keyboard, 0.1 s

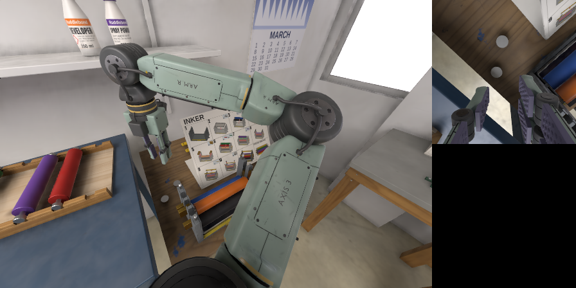R -174 306 323, 1 100 0, 97 -1 -23, 32. Base. Head -15 39. Camera 1355, 0 64 77, 100 0 0

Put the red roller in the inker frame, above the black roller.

> a26 r1 s3 q4
